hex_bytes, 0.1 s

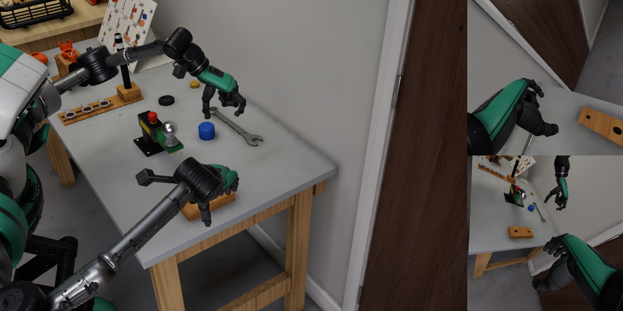R -75 696 745, 2 99 14, 17 -14 98, 66, tips 15 6 125, 21 88 126, 4 88 126, -12 88 121, -27 87 109. L -56 695 1091, 0 100 -1, -100 0 8, 43, tips 15 -4 125, 15 -82 116, 6 -43 74, -10 -40 66, -21 -39 60. Base. Camera 946, -3 61 79, 100 4 0

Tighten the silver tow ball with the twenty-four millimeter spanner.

8008008008008008004F18008008008008008008008008008008008008008008006E67DC8B58097FA762A0A8007C77BF80081D803800800800800800800800800800800800800
